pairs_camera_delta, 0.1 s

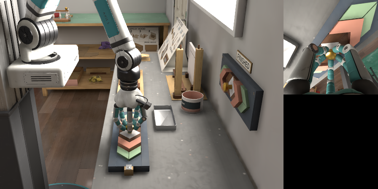R -44 113 1122, 0 91 41, -97 -10 22, 28, tips 0 -22 146, 21 -7 146, 13 18 147, -13 18 147, -21 -7 147. Base. Camera 622, 0 -91 -41

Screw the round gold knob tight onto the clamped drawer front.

position x=+0 y=+0 z=+0 rotation rx=-0.1 ry=-14.6 rz=-6.5 grip=+1 thumb thumb_x=+0 thumb_y=-1 thumb_z=-1 index index_x=+1 index_y=+0 index_z=-1 middle middle_x=+1 middle_y=+0 middle_z=+0 ring ring_x=+1 ring_y=+0 ring_z=-1 little little_x=-1 little_y=+0 little_z=-1
